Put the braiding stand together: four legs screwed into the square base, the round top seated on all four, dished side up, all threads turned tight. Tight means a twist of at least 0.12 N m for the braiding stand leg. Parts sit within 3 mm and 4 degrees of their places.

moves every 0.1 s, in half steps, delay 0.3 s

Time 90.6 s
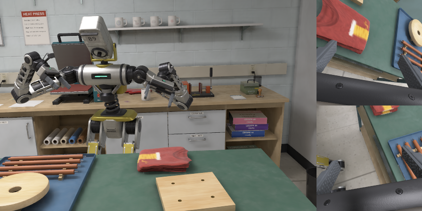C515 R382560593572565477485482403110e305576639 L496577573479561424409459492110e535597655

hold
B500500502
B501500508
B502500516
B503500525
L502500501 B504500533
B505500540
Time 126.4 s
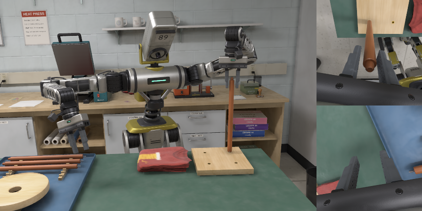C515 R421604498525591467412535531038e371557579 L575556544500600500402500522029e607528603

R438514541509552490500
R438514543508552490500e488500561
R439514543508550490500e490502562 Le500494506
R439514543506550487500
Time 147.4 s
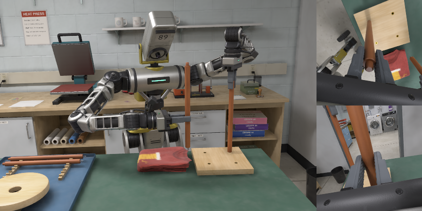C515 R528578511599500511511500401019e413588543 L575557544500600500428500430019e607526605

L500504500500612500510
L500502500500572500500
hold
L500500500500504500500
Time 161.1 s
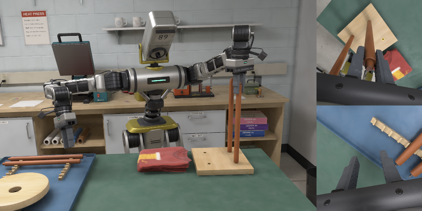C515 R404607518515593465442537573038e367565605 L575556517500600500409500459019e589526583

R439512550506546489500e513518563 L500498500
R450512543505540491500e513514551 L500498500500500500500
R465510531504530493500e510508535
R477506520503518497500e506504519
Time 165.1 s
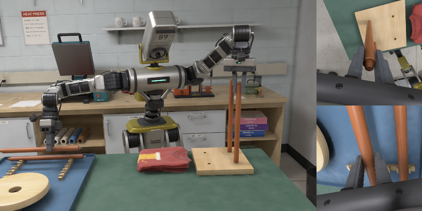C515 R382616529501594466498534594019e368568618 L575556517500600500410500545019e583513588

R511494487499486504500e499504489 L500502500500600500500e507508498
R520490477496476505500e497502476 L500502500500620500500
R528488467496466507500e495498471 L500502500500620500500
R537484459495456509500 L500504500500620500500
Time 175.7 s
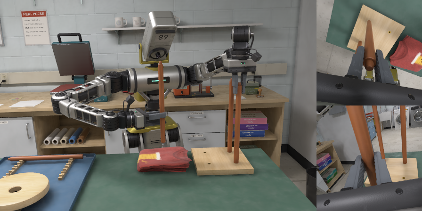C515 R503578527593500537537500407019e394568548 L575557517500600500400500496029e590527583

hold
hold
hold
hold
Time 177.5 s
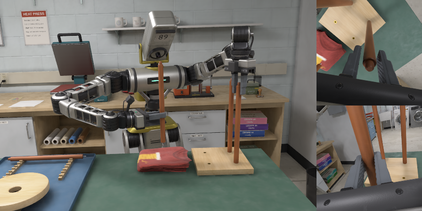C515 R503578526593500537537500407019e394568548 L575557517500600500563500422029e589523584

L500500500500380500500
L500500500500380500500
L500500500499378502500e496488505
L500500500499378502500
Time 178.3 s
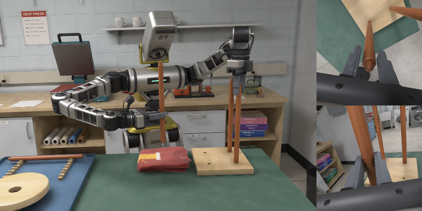C515 R503578527593500537537500407019e394568548 L575557517500600500562500579029e587519586

L500500500500380500500e494488506
L500500500500380500500
L500500500499380502500e490484505
L500500500499388502471
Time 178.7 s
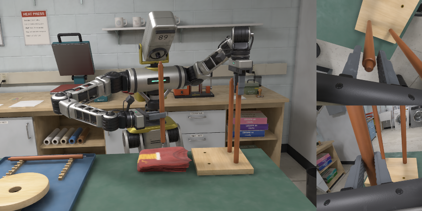C515 R503578526593500537537500407019e394568548 L575557517500600500466500594029e585516587

L500498500500428500500
L500500500
hold
L500500500500500500500
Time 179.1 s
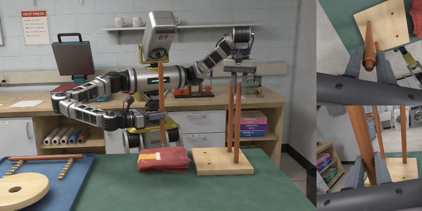C515 R503578526593500537537500407019e394568548 L575557517500600500413500549019e583514588

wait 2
L500500500500550500500
L500502500500600500500e507508498
L500502500500620500500
L500502500498620499500
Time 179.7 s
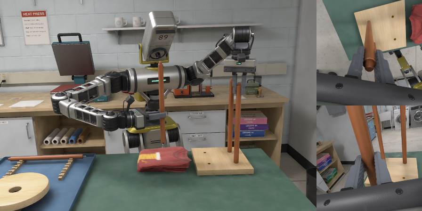C515 R503578526593500537537500407019e394568548 L575557517500600500412500548019e584515587

L500502500498620499500e509510497
L500502500500620500500
L500504500500622500500
L500504500500622500500e507510498
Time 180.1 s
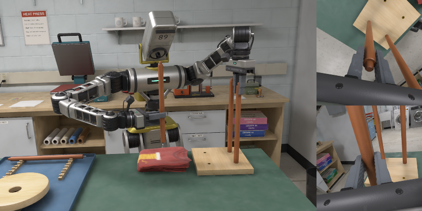C515 R503578526593500537537500407019e394568548 L575557517500600500470500595019e585516587

L500504500500622500500
L500504500500620500500
L500504500500620500500e507510498
L500504500500622500500
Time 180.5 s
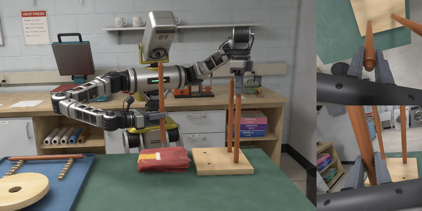C515 R503578527593500537537500407019e394568548 L575557517500600500565500576019e587519586

L500504500500622500500
L500504500500620500500e504510499
L500504500500620500500
L500504500500622500500
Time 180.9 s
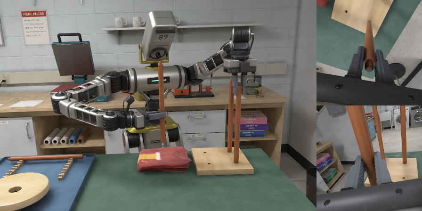C515 R503578526593500537537500407019e394568548 L575557517500600500600500497019e588522585

L500504500500622500500e506508500
L500504500500622500500
L500504500500620500500
L500504500500620500500e504508499
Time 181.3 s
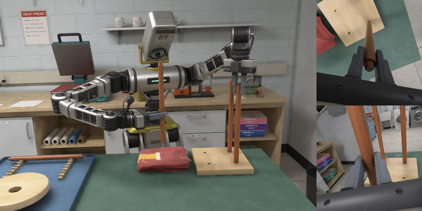C515 R503578526593500537537500407019e394568548 L575557517500600500569500427019e588523584

L500504500500622500500
L500504500500622500500
L500504500500622500500e503506499
L500504500500620500500
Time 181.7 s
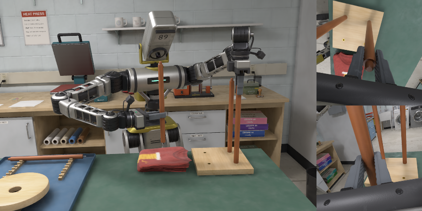C515 R503578526593500537537500407019e394568548 L575557517500600500475500403019e589525584

L500504500500620500500
L500504500500614500510e503506499
L500502500500572500500
L500502500500526500500
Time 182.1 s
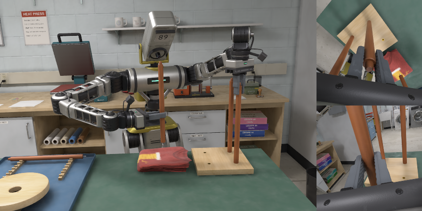C515 R503578526593500537537500407019e394568548 L575557517500600500409500459019e590527583

hold
hold
hold
hold
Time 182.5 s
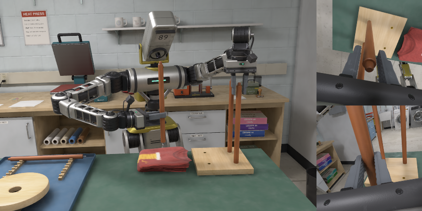C515 R503578526593500537537500407019e394568548 L575558517500600500400500501029e590527583

L500498500500450500500
L500498500500400500500
L500500500500382500500e499490504
L500500500500380500500
L500500500500378500500
L500500500500378500500e497492503
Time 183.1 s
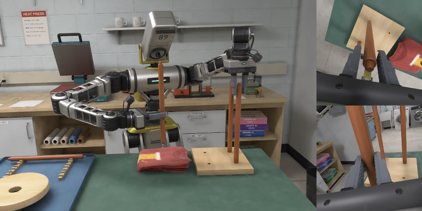C515 R503578526593500537537500407019e394568548 L575557517500600500410500456029e590526583

L500500500500380500500
L500498500500380500500
L500500500500378500500e497490503
L500500500500378500500
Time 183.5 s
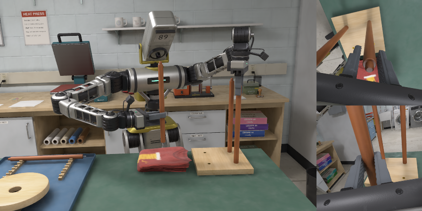C515 R503578526593500537537500407019e394568548 L575557517500600500479500402029e589525584

L500500500499380502500
L500500500499380502500e497490503
L500500500500378500500
L500500500500378500500
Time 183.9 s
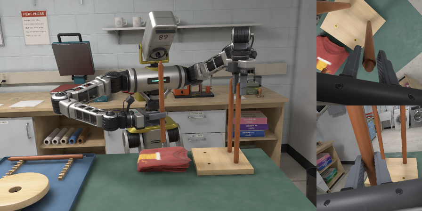C515 R503578526593500537537500407019e394568548 L575557517500600500554500416029e589523585

L500500500500380500500e497490503
L502500501500380500500
L499500502500380500500e494488504
L500500500499386502471
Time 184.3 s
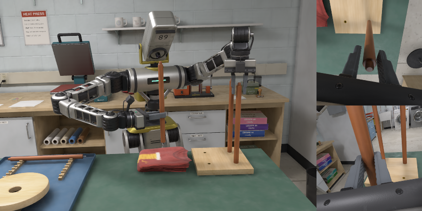C515 R503578526593500537537500407019e394568548 L575557517500600500600500501029e588521585

L498500499499428502500
L500500500500474500500
hold
hold
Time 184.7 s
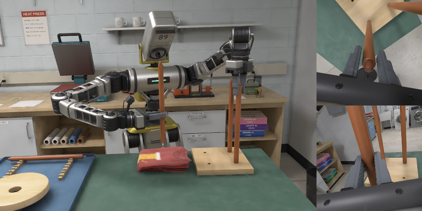C515 R503578526593500537537500407019e394568548 L575557517500600500572500570019e587520586

hold
L500502500500550500500e500500500
L500502500500600500500
L500502500500620500500
L500504500500620500500e507510498
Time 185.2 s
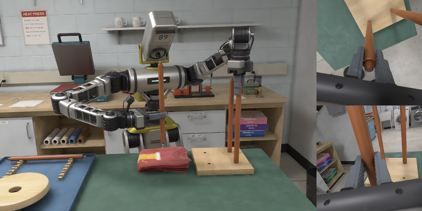C515 R503578526593500537537500407019e394568548 L575557517500600500566500575019e587519586

L500504500500620500500
L500506500500620500500
L500506500500622500500e505510497
L500506500500622500500
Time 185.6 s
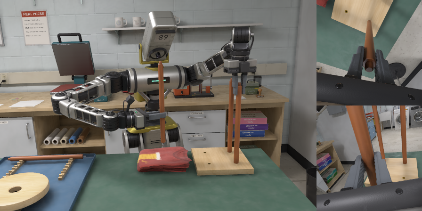C515 R503577526593500537537500407019e394568548 L575557517500600500600500497019e588522585

L500506500500622500500
L500506500500620500500e505510497
L500506500500620500500
L500506500500622500500
